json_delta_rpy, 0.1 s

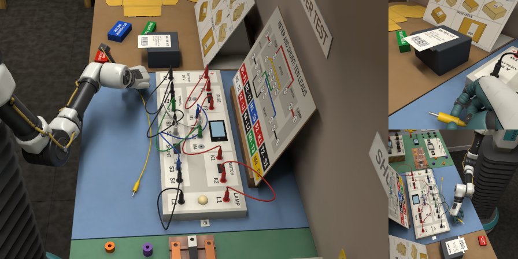R 560 -303 25, 36 40 -84, 77 -64 3, 1, tips 18 35 106, 19 56 108, 7 44 64, -10 41 57, -22 41 52. Base. Camera -709 -829 1131, 70 17 -69, 26 -96 3

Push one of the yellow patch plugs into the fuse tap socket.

{"arm": {"grip": 0.00}}
